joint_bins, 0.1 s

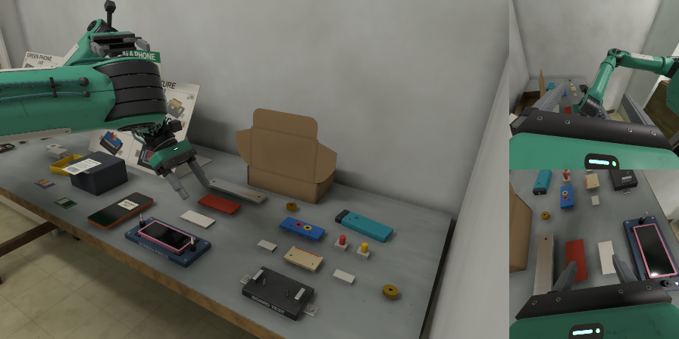R joints 91 7 -115 80 -112 100 142, 653 -101 71, 26 -63 -73, -92 -39 1, 68. L joints 46 31 -12 96 118 -81 134, 605 175 380, -1 -100 -8, -100 1 -2, 110. Torso joints 620. Camera 317 -842 517, 52 73 -44, 82 -57 1

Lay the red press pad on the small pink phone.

127 123 128 117 127 126 120 158 128 128 128 128 128 128 128 255 128
